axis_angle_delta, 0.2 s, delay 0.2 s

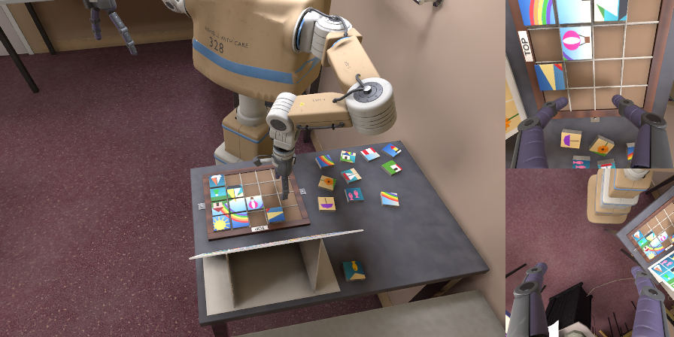R 351 -209 434, 0 0 -100, 0 100 0, 126, tips 0 -74 146, 0 74 147. L 262 293 66, 0 0 -100, -71 -70 0, 68, tips 0 43 146, 0 -42 147. Base. Camera 818 585 860, -54 -38 -75, -57 82 -1

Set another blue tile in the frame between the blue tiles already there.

right position: 0.0 -0.2 0.0; rotation: 0.98 -0.19 -0.02 0.1
left position: 0.0 -0.1 0.1; rotation: 0.98 0.08 -0.16 0.1; gripper: 6.8; thumb: 0.0 0.1 0.0; index: 0.0 -0.1 0.0
base: 0.6 -5.0 6.3
